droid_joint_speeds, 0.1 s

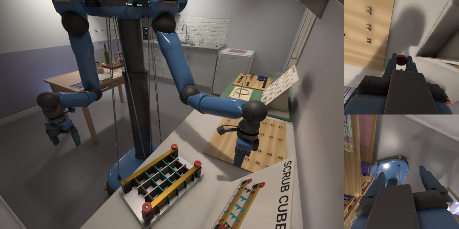R joints 4 -4 119 0 -115 -4, 396 -237 880, 0 0 -100, 0 -100 0, 94. L joints 36 32 76 0 -108 31, 516 530 920, -1 0 -100, 92 -39 -1, 28. Torso joints 701. Base. Camera 959 274 1400, -85 -1 -53, -2 100 1

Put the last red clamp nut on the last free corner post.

[0.00, 0.00, 0.00, 0.00, 0.00, 0.00, 0.00, -0.42, -0.09, 0.18, 0.05, -0.07, 1.20, 1.00, 0.000, 0.000, 0.000, 0.00]
